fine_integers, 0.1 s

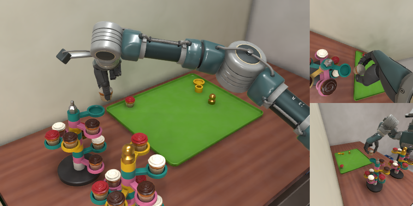R 711 -133 262, -7 -7 -99, 73 -68 0, 31, tips 15 23 124, 23 69 125, 6 69 125, -10 42 58, -22 42 52. Base. Camera 182 508 778, 41 -72 -56, -85 -52 4
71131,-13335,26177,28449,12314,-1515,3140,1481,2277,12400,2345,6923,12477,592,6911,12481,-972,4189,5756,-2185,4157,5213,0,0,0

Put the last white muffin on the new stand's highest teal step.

72470,-10571,25513,28173,12759,-1429,1647,1403,2873,12301,2297,6761,12494,573,6665,12396,-974,4271,5760,-2156,4161,5202,-15,-18,0
